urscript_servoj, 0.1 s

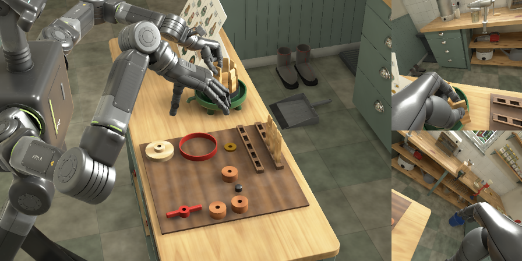R joints 111 44 -64 101 -102 104 -134, 457 -204 514, 7 -5 -100, 99 9 7, 96, tips 15 -12 123, 21 106 124, 4 106 125, -13 107 122, -28 104 102. L joints 54 80 -58 111 47 -63 97, 488 432 208, 31 -26 -91, -65 -76 0, 0, tips 15 -37 124, 16 -55 125, 7 -45 63, -10 -42 56, -22 -42 51. Torso joints 384. Base. Camera 524 -1361 1357, -5 79 -62, 100 4 -4
servoj([1.9342, 0.7757, -1.1095, 1.7701, -1.7732, 1.8085, -2.3363]) # right
rq_move(0) # right
set_thumb([0.015, -0.012, 0.123]) # right
set_index([0.021, 0.106, 0.124]) # right
set_middle([0.004, 0.106, 0.125]) # right
set_ring([-0.013, 0.107, 0.122]) # right
set_little([-0.028, 0.104, 0.102]) # right
servoj([0.9455, 1.3949, -1.0153, 1.9389, 0.8149, -1.1077, 1.6860]) # left
rq_move(255) # left
set_thumb([0.015, -0.037, 0.124]) # left
set_index([0.016, -0.055, 0.125]) # left
set_middle([0.007, -0.045, 0.063]) # left
set_ring([-0.010, -0.042, 0.056]) # left
set_little([-0.022, -0.042, 0.051]) # left
set_torso([0.384])
set_base([0.000, 0.000, 0.0000])

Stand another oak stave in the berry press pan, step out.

servoj([0.9232, 1.4281, -1.0045, 1.9298, 0.7689, -1.2186, 1.8745]) # left
set_thumb([0.016, -0.047, 0.121]) # left
set_index([0.018, -0.044, 0.121]) # left
set_base([0.000, 0.000, 0.0003])
